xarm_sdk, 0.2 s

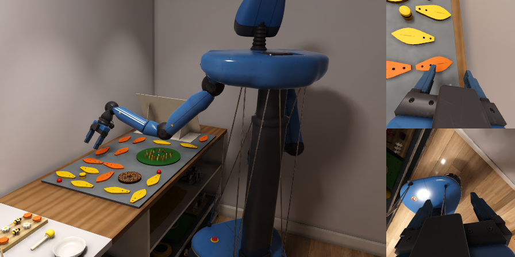R 240 -215 655, 0 0 -100, 0 -100 0, 94. L 391 774 852, -10 55 -83, 87 45 19, 70. Base. Camera -1365 993 1527, 86 -40 -32, -41 -91 4
right.set_servo_cartesian([240.1, -215.2, 655.4, 180.0, -0.1, 0.1])
right.set_gripper_position(850)
left.set_servo_cartesian([390.7, 774.3, 852.5, 167.0, -31.5, 124.4])
left.set_gripper_position(633)
base.move(0.0, 0.0, 0.0)

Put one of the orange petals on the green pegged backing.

right.set_servo_cartesian([240.1, -215.1, 654.9, 180.0, -0.1, 0.1])
left.set_servo_cartesian([422.5, 747.5, 835.6, 172.8, -34.1, 128.7])
base.move(0.0, -0.1, 0.0)
